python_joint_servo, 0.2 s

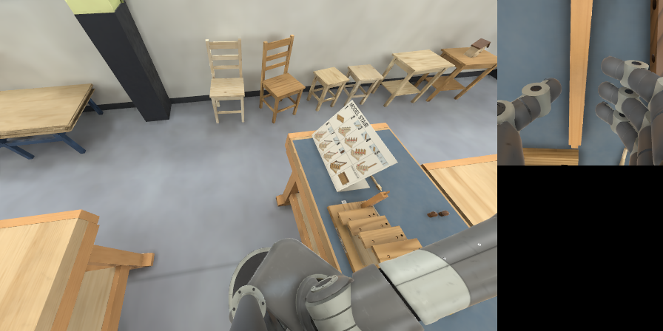R joints 26 59 -26 75 13 61 58, 555 -441 72, 0 1 -100, -69 -73 0, 42, tips 0 -34 176, 30 31 178, 0 31 178, -30 31 178. Torso joints 872. Base. Camera -5 199 867, 42 33 -84, 62 -78 0
arm.servo_j([0.452, 1.036, -0.461, 1.314, 0.221, 1.069, 1.011])
arm.gripper.move(0.042)
arm.move_thumb(0.000, -0.034, 0.176)
arm.move_index(0.030, 0.031, 0.178)
arm.move_middle(0.000, 0.031, 0.178)
arm.move_ring(-0.030, 0.031, 0.178)
torso.move(0.872)
base.move(0.000, 0.000, 0.000)

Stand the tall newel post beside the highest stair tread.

arm.servo_j([0.452, 1.035, -0.460, 1.316, 0.223, 1.064, 1.009])
